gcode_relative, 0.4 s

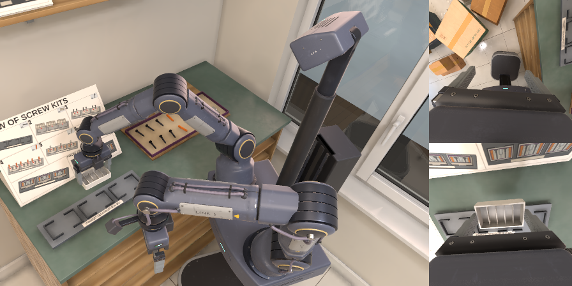R 534 -328 98, 5 -3 -100, -92 -40 -3, 100. L 430 118 319, 0 0 -100, 0 -100 0, 110. Base. Camera 535 535 1135, -33 -62 -71, -93 34 13

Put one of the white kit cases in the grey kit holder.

T1 G91 G1 X69.9 Y68.4 Z-4.4 A-0.2 B-0.2 C-0.5 S90.4
